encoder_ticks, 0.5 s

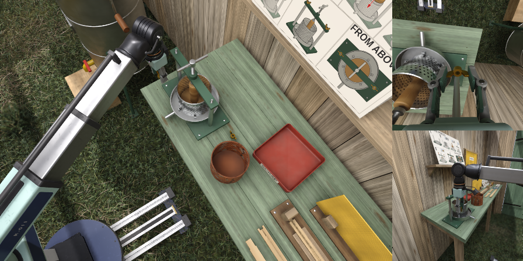R joints -25 98 168 178 0 -98 16, 775 335 141, 0 0 -100, -15 99 0, 40. Torso joints 583. Base. Camera 617 -218 1003, 17 32 -93, 86 -52 -2
1766,3166,168,178,2048,931,2233,40,583,0,0,2048

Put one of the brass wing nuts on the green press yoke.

1781,3239,204,214,2048,859,2127,37,583,0,0,2048
